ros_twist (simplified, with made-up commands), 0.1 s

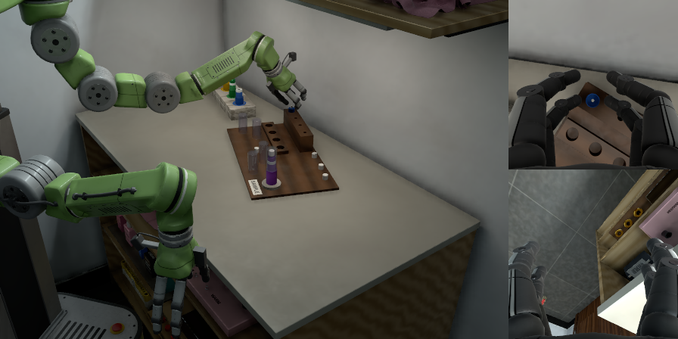R 581 -235 840, 0 0 -100, 0 100 0, 126, tips 18 -74 147, 18 74 147, -18 74 147, -18 -74 147. L 604 634 901, 32 50 -80, 84 -54 0, 31, tips 18 23 146, 18 -23 147, -18 -23 147, -18 23 147. Base. Camera 920 -890 1556, -25 83 -51, 96 28 -1

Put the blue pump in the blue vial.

right_twist: {linear: {x: 0.000, y: 0.000, z: 0.000}, angular: {x: 0.00, y: 0.00, z: 0.00}}
right_gripper: {position: 0.126}
right_thumb: {thumb_x: 0.000, thumb_y: 0.000, thumb_z: 0.000}
right_index: {index_x: 0.000, index_y: 0.000, index_z: 0.000}
right_middle: {middle_x: 0.000, middle_y: 0.000, middle_z: 0.000}
right_ring: {ring_x: 0.000, ring_y: 0.000, ring_z: 0.000}
left_twist: {linear: {x: 0.009, y: 0.003, z: -0.031}, angular: {x: 0.00, y: 0.00, z: 0.00}}
left_gripper: {position: 0.031}
left_thumb: {thumb_x: 0.000, thumb_y: 0.000, thumb_z: 0.000}
left_index: {index_x: 0.000, index_y: 0.000, index_z: 0.000}
left_middle: {middle_x: 0.000, middle_y: 0.000, middle_z: 0.000}
left_ring: {ring_x: 0.000, ring_y: 0.000, ring_z: 0.000}
cmd_vel: {linear: {x: 0.000, y: 0.000}, angular: {z: 0.00}}
